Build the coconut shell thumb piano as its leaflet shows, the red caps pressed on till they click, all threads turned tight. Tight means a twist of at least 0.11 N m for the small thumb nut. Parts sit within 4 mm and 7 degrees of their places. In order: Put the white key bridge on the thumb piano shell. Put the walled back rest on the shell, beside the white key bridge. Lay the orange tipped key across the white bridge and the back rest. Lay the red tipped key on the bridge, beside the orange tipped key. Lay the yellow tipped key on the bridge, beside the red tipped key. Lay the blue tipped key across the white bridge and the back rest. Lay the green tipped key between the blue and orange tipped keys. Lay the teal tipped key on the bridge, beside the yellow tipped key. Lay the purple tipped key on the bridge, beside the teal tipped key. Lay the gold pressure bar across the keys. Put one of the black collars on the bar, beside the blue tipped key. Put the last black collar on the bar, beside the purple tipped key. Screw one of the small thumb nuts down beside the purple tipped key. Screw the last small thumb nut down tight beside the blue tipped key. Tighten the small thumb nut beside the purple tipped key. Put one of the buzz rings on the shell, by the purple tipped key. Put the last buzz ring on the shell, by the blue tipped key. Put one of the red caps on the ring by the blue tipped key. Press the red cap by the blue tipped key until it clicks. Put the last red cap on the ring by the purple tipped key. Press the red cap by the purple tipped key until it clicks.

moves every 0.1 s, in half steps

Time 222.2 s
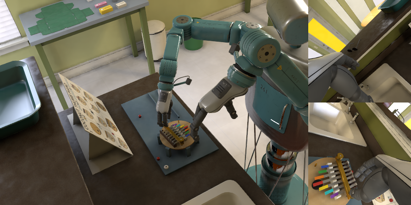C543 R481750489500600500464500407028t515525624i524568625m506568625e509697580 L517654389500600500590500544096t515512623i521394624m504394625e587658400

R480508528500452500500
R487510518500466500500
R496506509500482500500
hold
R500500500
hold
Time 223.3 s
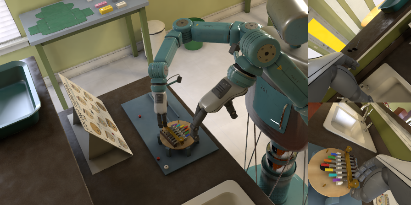C543 R478756492500600501485501401028t515525624i524568625m506568625e509701581 L517654389500600500590500544096t515512623i521394624m504394625e587658400

R500512500
hold
hold
R500502500
hold
hold
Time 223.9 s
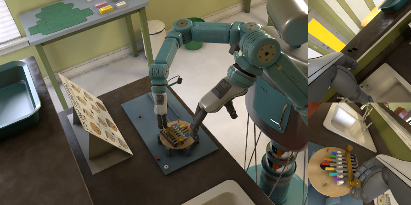C543 R478757492500600500485500401028t515525624i524568625m506568625e509702581 L517654389500600500590500544096t515512623i521394624m504394625e587658400

R502498501
hold
R502498501500502500500
Rt500502500i500497500m500497500
Rt500504500i500495500m500495500
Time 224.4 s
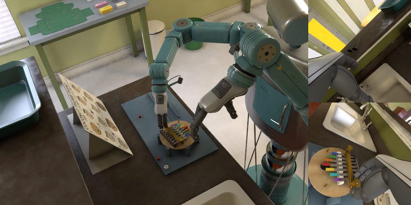C543 R479756492500600500484500401026t515526624i524567625m506567625e509701581 L517654389500600500590500544096t515512623i521394624m504394625e587658400

Ri500495500m500495500
Rt500504500i500495500m500495500
Rt500503500i500495500m500495500
Rt500503501i500494500m500499500
Rt500503500i500496499m500500499
